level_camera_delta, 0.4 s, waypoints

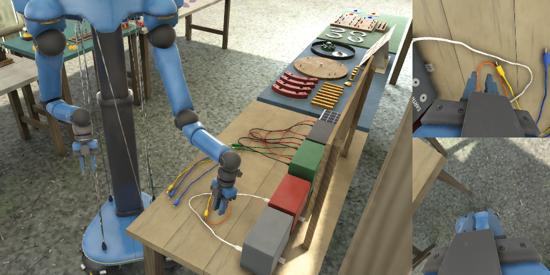R -452 962 1124, 10 91 -39, -97 0 -26, 30. L 85 1006 965, -13 98 -11, -63 0 78, 22. Base. Camera 1079, 2 57 82, 100 -4 0

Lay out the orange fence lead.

R500500499 L512551493500495500500 B499500500
